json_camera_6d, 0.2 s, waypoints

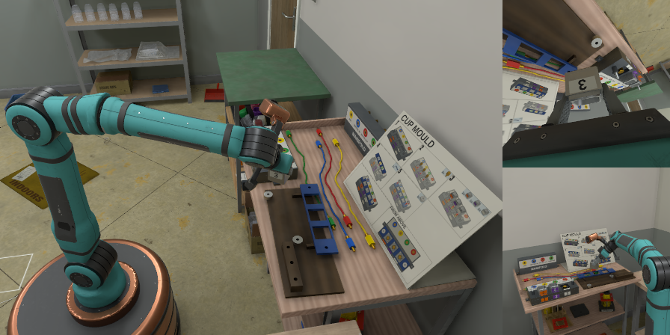R 84 2 1047, 30 23 93, -89 -28 36, 53. Camera 1671, 0 -79 -61
{"arm": {"position": [0.084, 0.002, 1.047], "rotation": [-0.337, 0.934, -0.119, -0.893, -0.277, 0.356], "gripper": 0.053}}

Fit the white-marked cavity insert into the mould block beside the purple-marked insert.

{"arm": {"position": [0.072, -0.035, 1.092], "rotation": [-0.477, 0.878, -0.040, -0.763, -0.391, 0.515], "gripper": 0.043}}
